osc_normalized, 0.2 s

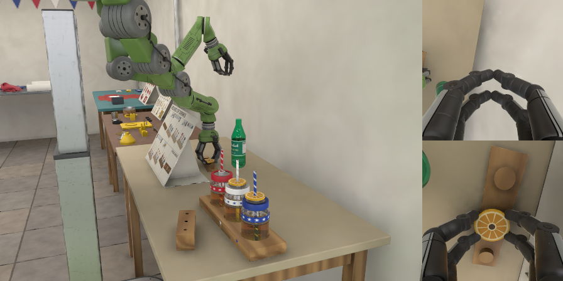R 460 182 23, 0 0 -100, -99 -10 0, 35, tips 19 -27 146, 18 25 146, -18 24 146, -18 -26 146. L 602 309 416, 51 13 -85, 83 21 52, 0, tips 18 7 146, 18 -6 146, -18 -9 146, -18 4 146. Base. Camera -51 -1370 543, 31 92 -25, 95 -32 -1

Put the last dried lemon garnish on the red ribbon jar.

[-0.001, -0.020, 0.074, -0.015, 0.000, -0.014, 0.68, 0.000, 0.000, 0.000, 0.000, 0.000, 0.000, 0.000, 0.000, 0.000, 0.000, 0.000, 0.000, 0.000, 0.000, 0.000, 0.000, 0.000, 0.000, 1.00, 0.000, 0.000, 0.000, 0.000, 0.000, 0.000, 0.000, 0.000, 0.000, 0.000, 0.000, 0.000, 0.000, 0.000, 0.000]
